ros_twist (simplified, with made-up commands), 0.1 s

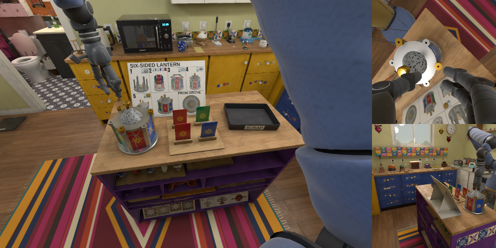R 716 182 248, -9 -7 -99, 78 61 -11, 43, tips 0 -37 177, 15 28 178, -15 28 178. Camera 139 -17 555, 72 -13 -68, -18 -98 0

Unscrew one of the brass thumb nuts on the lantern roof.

twist: {linear: {x: 0.000, y: 0.001, z: 0.000}, angular: {x: 0.00, y: 0.00, z: 0.00}}
gripper: {position: 0.035}
thumb: {thumb_x: 0.000, thumb_y: -0.034, thumb_z: 0.000}
index: {index_x: 0.000, index_y: 0.027, index_z: 0.000}
middle: {middle_x: 0.000, middle_y: 0.027, middle_z: 0.000}
